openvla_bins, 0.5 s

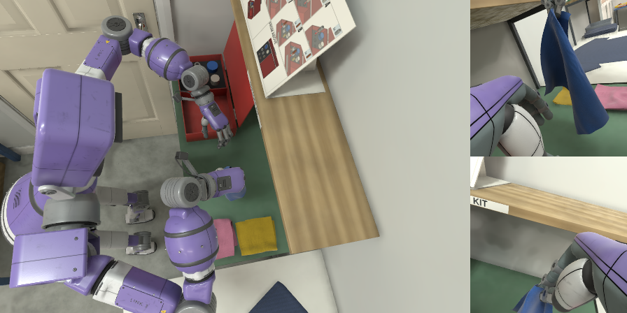R -12 48 821, 3 -3 100, 99 -10 -3, 0, tips 15 44 123, 22 50 126, 4 47 125, -12 47 122. L -78 -59 1005, -10 67 74, -77 -53 37, 52, tips 15 -13 124, 21 -80 125, 4 -80 125, -13 -81 121. Base. Camera 1113, 11 -35 -93

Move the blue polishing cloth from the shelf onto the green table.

128 128 128 128 128 128 0 128 128 128 128 128 128 128 128 128 128 128 128 148 131 122 104 77 94 140 128 128 128 128 128 128 128 128 128 128 128 128 128 128 128
